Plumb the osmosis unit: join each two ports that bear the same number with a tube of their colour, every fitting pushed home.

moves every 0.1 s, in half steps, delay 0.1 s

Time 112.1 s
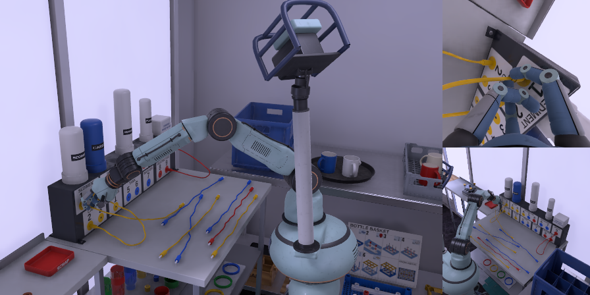C520 R381696615433571520435430529023t500527600i513488635m494487633e501617619

hold
R476502512
hold
R479504511
R491504507
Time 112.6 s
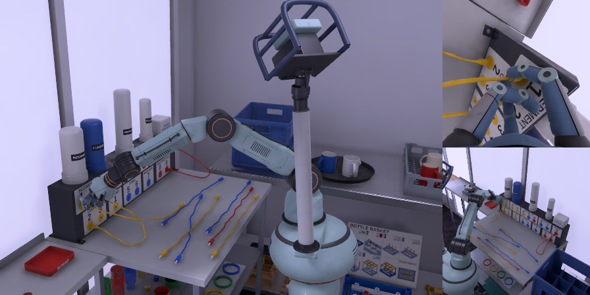C520 R380696615432571520435430529027t500527600i514485633m494484631e500618619

R503506504
R512506500
R518504497t500500499i491507500m510507498
R512502498i490502497m511502495
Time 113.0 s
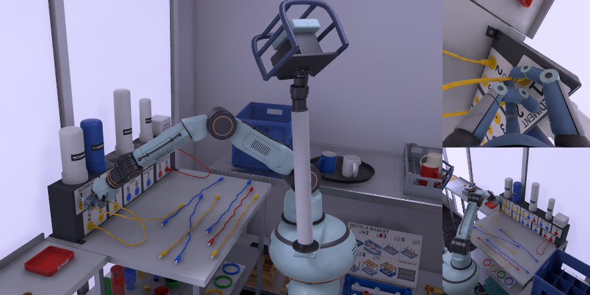C520 R382696615432571520435430529020t500527600i514492637m495491635e502615619

Ri489498494
Rt500501501m510500494
Ri489499494m510501495
Rt500501502i489501496m510502496
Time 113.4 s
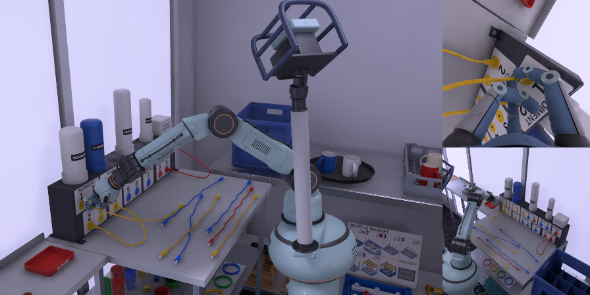C520 R384697615432571520435429529017t500527599i514495639m495494636e503614619

hold
R502500498
hold
R500498498
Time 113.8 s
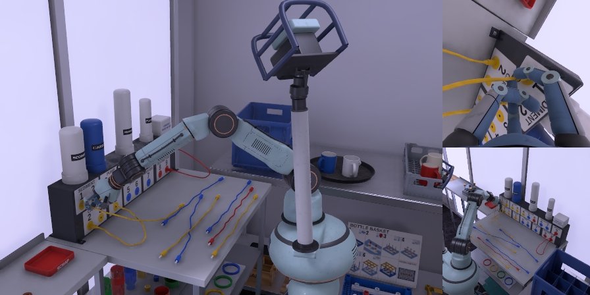C520 R384697614432571520435429529017t500528602i514496640m495495637e503614619

hold
hold
hold
Ri507505499m489507505
Rm489507504
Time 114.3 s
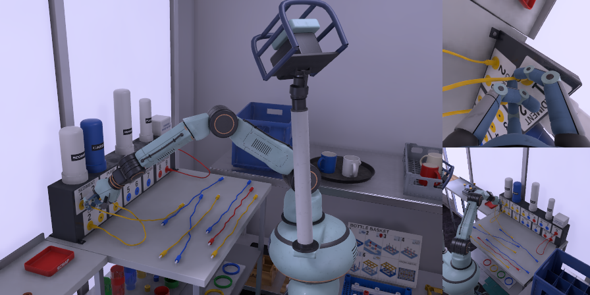C520 R384696614432571520435429529017t500528601i514496640m495495638e503614619

Ri506506499
Rt500500501i509506501m489508504
Ri503506505m491508505
Ri496504504m497507505
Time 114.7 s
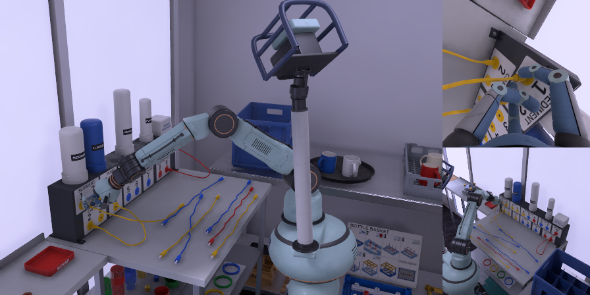C520 R384696614432571520435429529027t500528602i521502639m484502642e503614619

Rt500500498i492503502m501505503
Ri493502502m504502501
Rt500499498i497502503
Ri499502503
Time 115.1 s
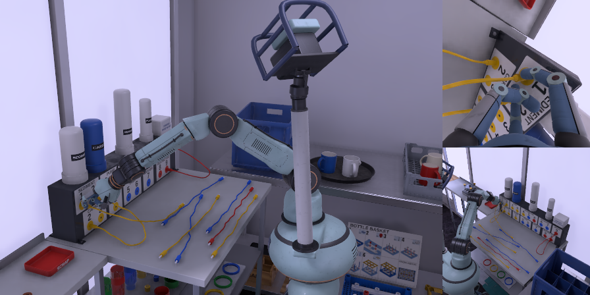C520 R384696614432571520435429529029t500528601i517507643m481509646e503614619

Ri500502502
Rt500500501i500501501
Rm501501501
Rt500501502
hold
R498502502
hold
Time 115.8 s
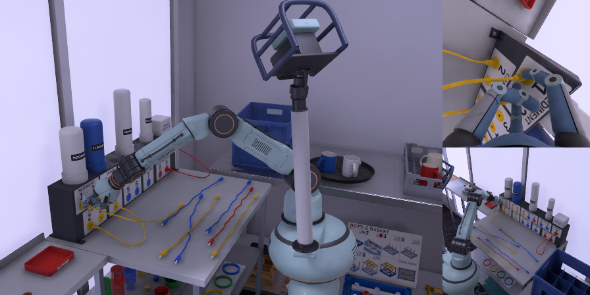C520 R384696614432570520435429529028t500528602i517510646m484510647e503614619

hold
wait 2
R508506497
R513512492
R511508494
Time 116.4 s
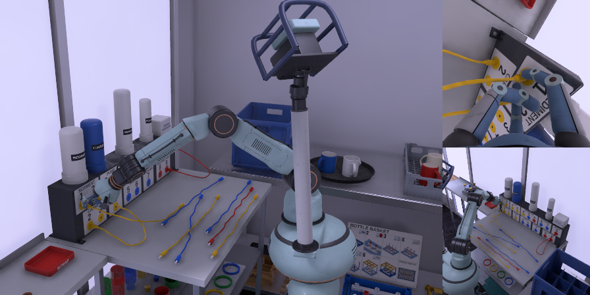C520 R384697614432571520435429529028t500529602i517510646m484510647e503614619

hold
hold
hold
hold
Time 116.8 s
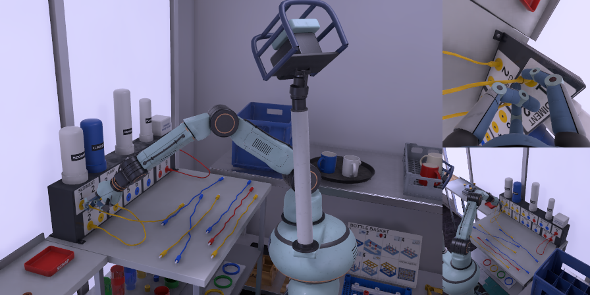C520 R386698613432570520436429529028t500529602i517510646m484510647e503613618

Ri492496500m508495499
Ri484491491m516491491
Rm516491491
Ri484491490m516491490
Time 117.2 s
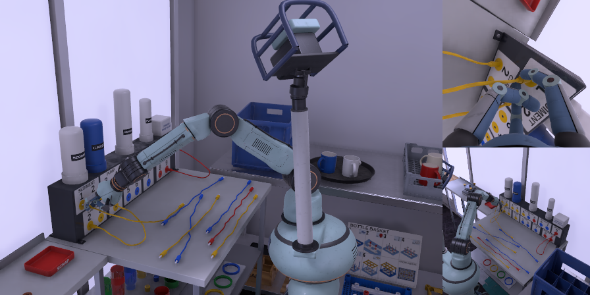C520 R386698613432570520436429529023t500529602i514508647m487507646e503613618

Ri483495489m516494489
Ri482498489m517495489
Ri482499490
Rt500500499m516496490
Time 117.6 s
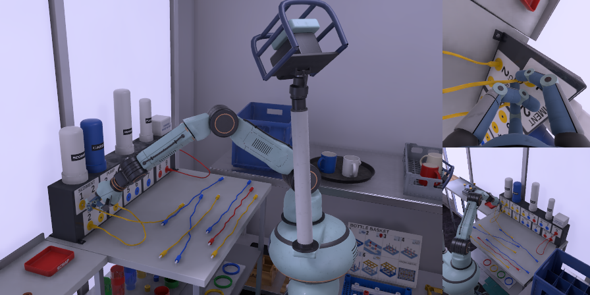C520 R385698613432571520435429529016t500529602i510501642m491502643e503613618

Rt500499498
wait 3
R494492501
R488484504
R481486507
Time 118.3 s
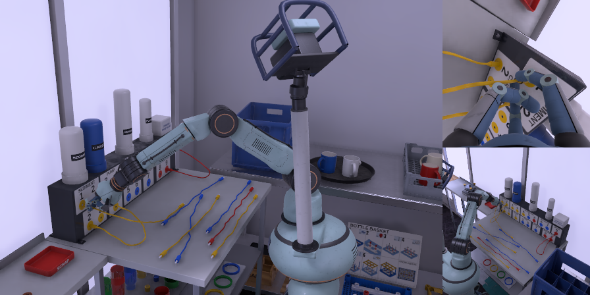C520 R385698613432571520435430529015t500528600i510500642m491501642e503614618

R475492510
R469496511t500501502
R466496513t500500499i488506496m512504496
R462498514i487508497m513505497
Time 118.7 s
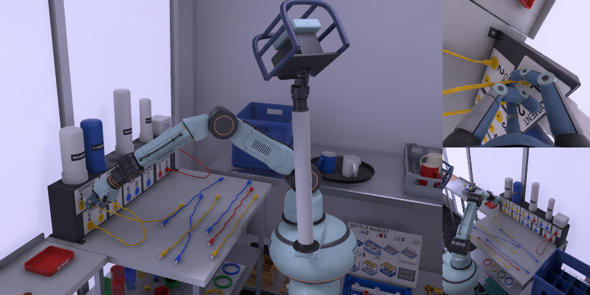C520 R383696614433571520435430529019t500528601i509492638m490492639e502616619

R460500514i487510498m514508498
R464502516
Rt500500501
hold
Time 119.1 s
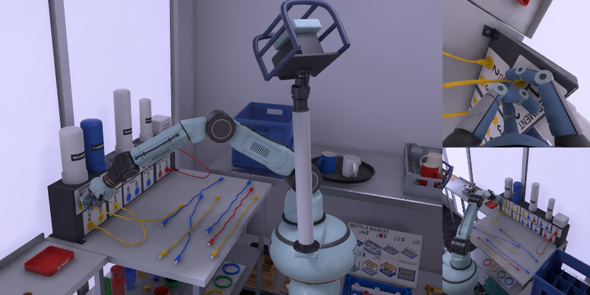C520 R379695615433571520435430529027t500528599i509484634m490484635e500618619

hold
R489502508
R502504502
R514504498
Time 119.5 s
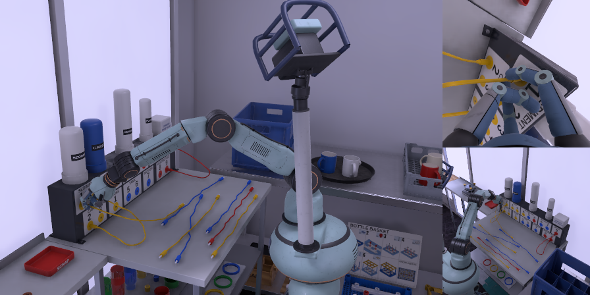C520 R380695615433571520435430529026t500528600i509485635m490485636e500618619

R518504497
R512502498t500500499i485506494m513505495
R504498501500502500500i483501492m514499493
Ri483499491m514497492
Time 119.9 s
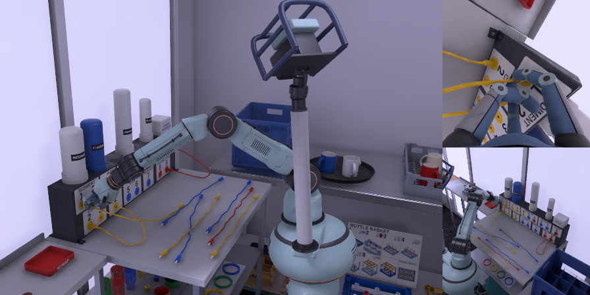C520 R383697614432571520435430529016t500528600i510497641m491497641e502615619

Rm514497491
Rt500500501i505504500m492505502
Rt500500502i507504499m493504499
Rt500501502i507504499m493505499
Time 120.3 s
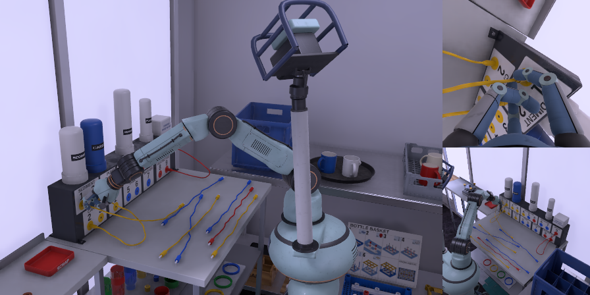C520 R383697614432571521435430530017t500528600i512498641m489498642e502615618

Rt500501502i507504499m491505500
Ri507507503m493506504
Rt500500499i502507505m498506505
Rt500499498i497505504m502505504
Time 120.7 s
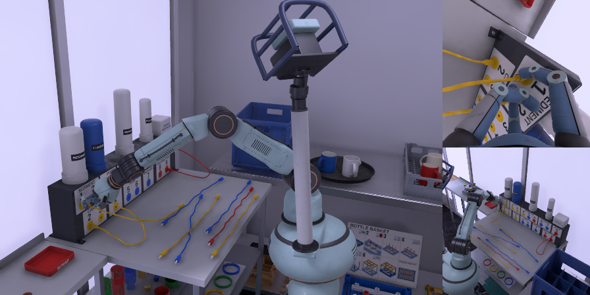C520 R383696614432571521436430530030t500529602i520504641m480504643e502615618

Ri496503503m503503502
Ri497502502m502502501
Rm501501501
Rt500500501
hold
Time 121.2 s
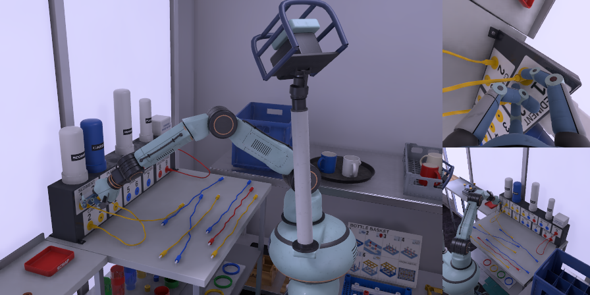C520 R383696614432571521436430530028t500528601i517509646m483509647e502615618

Rt500501502m501500500
R504496501
R521476507500502500500
R542454520500508498500
R564458551499520496500
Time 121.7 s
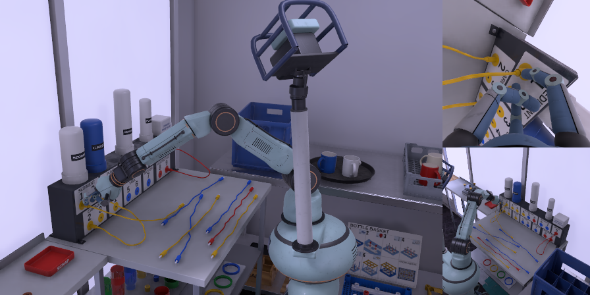C520 R386693615433571522436430531028t500529602i517509646m483509647e504612619

R580474583499532494500
R582492597497536494500
R581504603497538494500
R581514605499540492500
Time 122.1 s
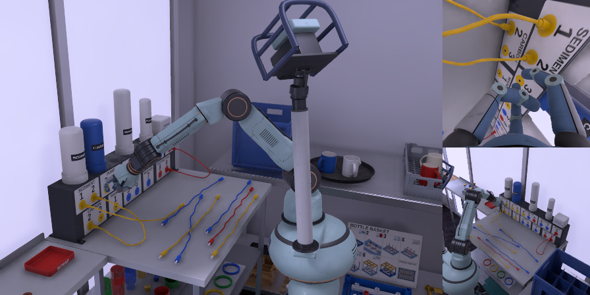C520 R404688633441573535443432546028t500529602i517509646m483509647e514600624

R581520605499540492500
R579524603497538492500
R577526604497538492500
R579526603497538494500
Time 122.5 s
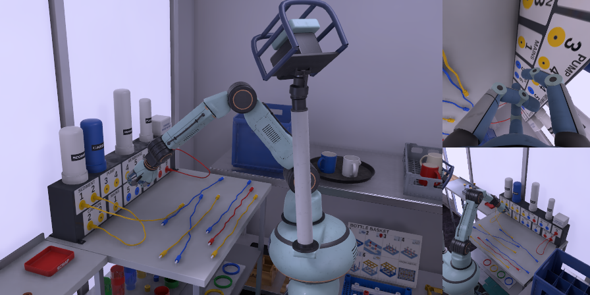C520 R422692656457577548455436562028t500529602i517509646m483509647e520595631

R579526603495540495500
R579526603495540495500
R579528603495538495500
R576526602495538495500
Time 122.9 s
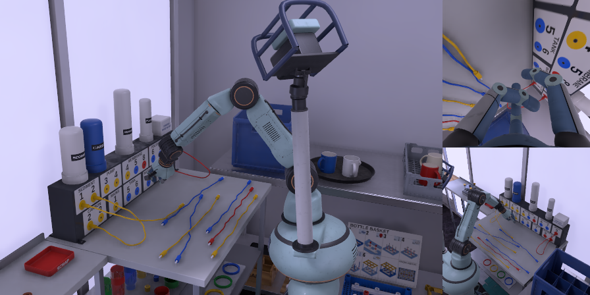C520 R440698679475580555473440575028t500529602i517509646m483509647e523593638

R577524604495538497500
R577526604495538497500
R579526603495538497500
R578526601495538497500
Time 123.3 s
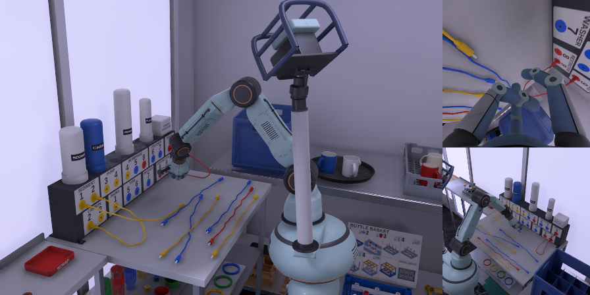C520 R458704702493583556495444583028t500529602i517509646m483509647e524593647

R578526601493538497500
R577524604494538499500
R577526606496538499500
R577526606496538499500
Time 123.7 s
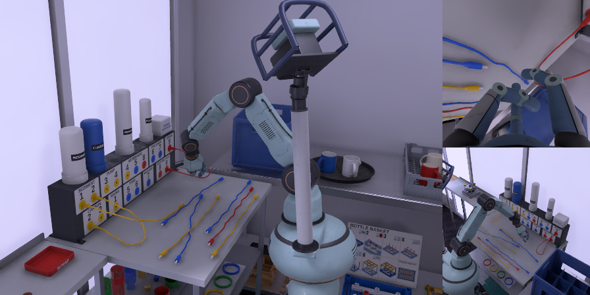C520 R476710725509585551519448583028t500529602i517509646m483509647e525596658

R577526604494536501500
R576524600494536501500
R571522592496532501500
R559518578498526500500
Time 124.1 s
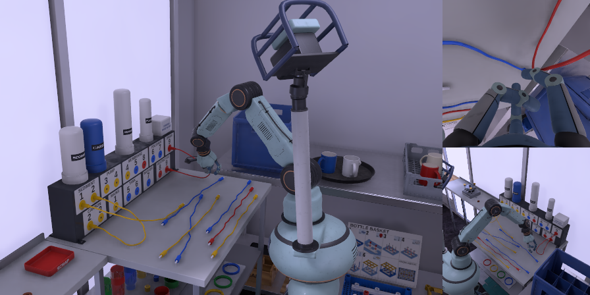C520 R494716747522588542541452577028t500529602i517509646m483509647e526602672

R546514560498518500500
R525508533
hold
R500500498502500500500
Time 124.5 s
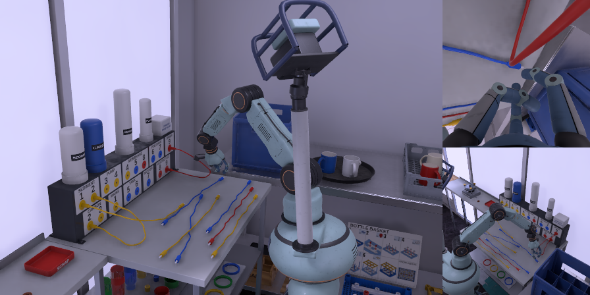C520 R502718757526589538550454573028t500529602i517509646m483509647e528607681

hold
hold
hold
hold
hold
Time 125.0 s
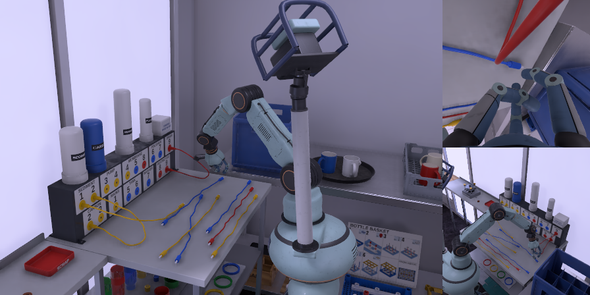C520 R502718757527588539550453573028t500529602i517509646m483509647e528607681

R499516506
R500532510
R501538508
R501534506
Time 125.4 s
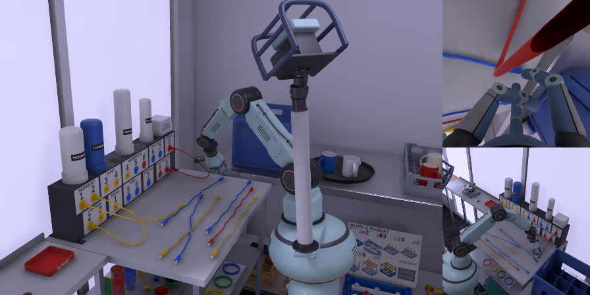C520 R502723758527588539550453573028t500529602i517509646m483509647e527609682

R500528502
R500522500
hold
hold
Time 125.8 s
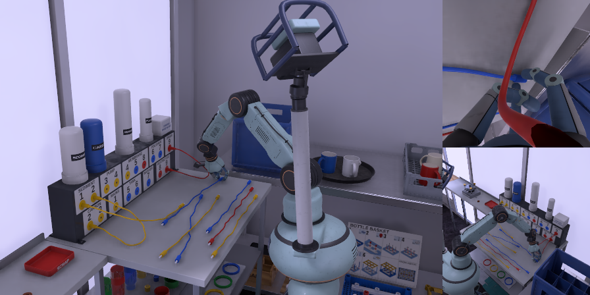C520 R502728759527588539550453573028t500529602i517509646m483509647e525613685

R500500500
hold
hold
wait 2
Ri491495501m509495500
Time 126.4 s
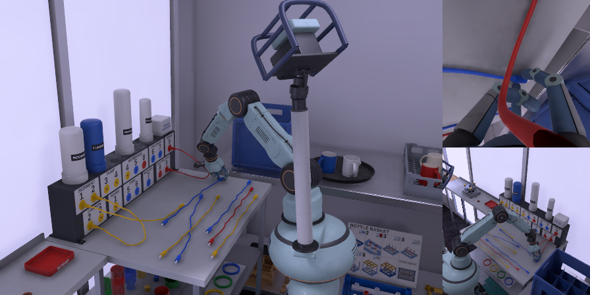C520 R502728759527588539550453573028t500529602i517509646m483509647e525613685

Ri484491493m517490492
Ri483490492m518490491
Ri479489487m521490487
Ri480493489m520494489
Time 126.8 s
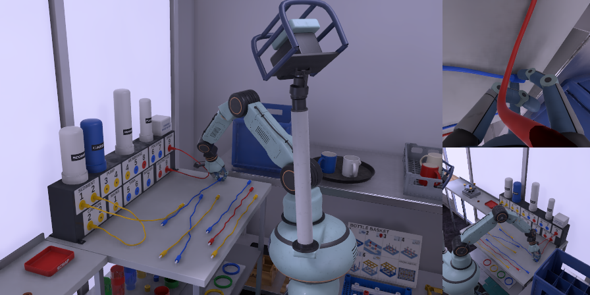C520 R502728759527588539550453573020t500529602i513503646m488503645e525613685

Ri480495489m519496490
Ri480497490
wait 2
R500498500
R500490500
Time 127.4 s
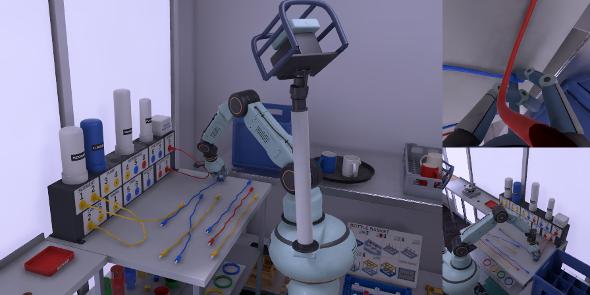C520 R502728759527588539550453573019t500529602i512501645m488501645e525613685

R496474499
R491456493500494502500
R481440485501474504500
R472430478503454508500
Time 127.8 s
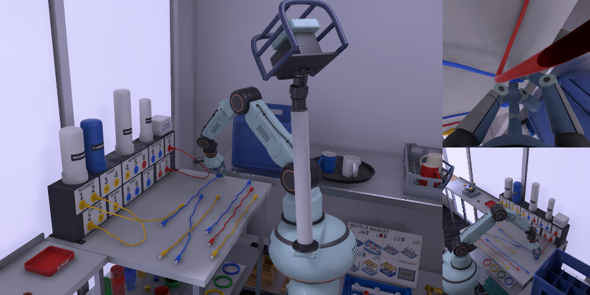C520 R501721758524588540547453575019t500529602i512501645m488501645e526610682

R459424470503444510500
R452426465502440512500
R446430464502438512500
R446434464500438512500
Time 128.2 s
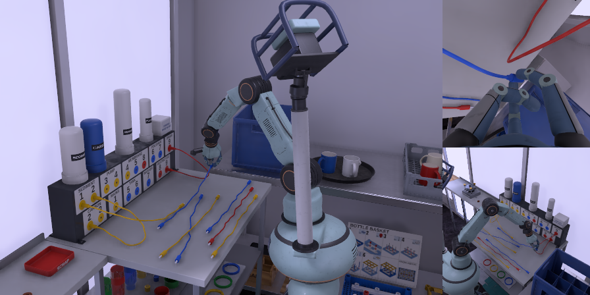C520 R490705752498588547515453587019t500529602i512501645m488501645e534596671

R446436466496438513500
R449438469496442511500
R441442475496442511500
R432450480494440511500
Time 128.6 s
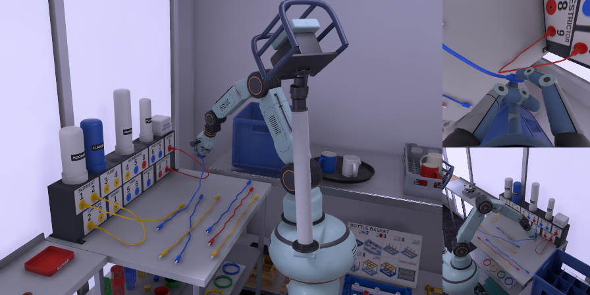C520 R478690744471587539479454586019t500529602i512501645m488501645e542588664

R418466494492438513500
R408484510490436512500
R407504526489434510500
R411520538489436510500
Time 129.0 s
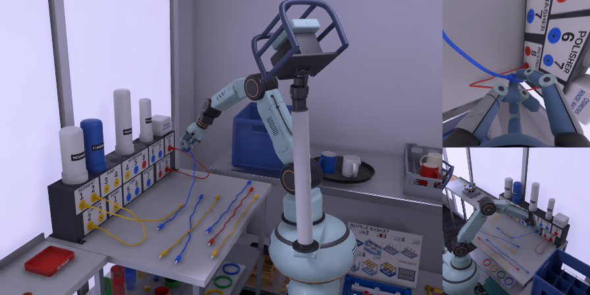C520 R459684743451586516445455570019t500529602i512501645m488501645e540592669

R419530541489444510500
R435536538491456507500
R452534532494472503500
R467528523
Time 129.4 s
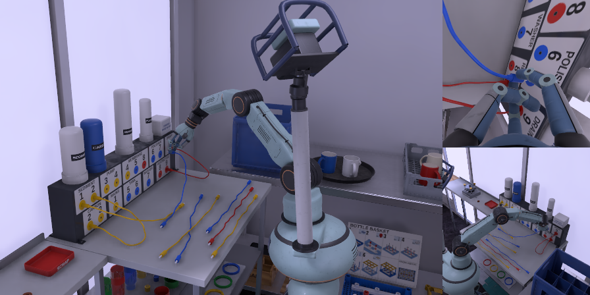C520 R443690751446584490424456548019t500529602i512501645m488501645e528613688

R482518513
R492508503500500502500
hold
hold
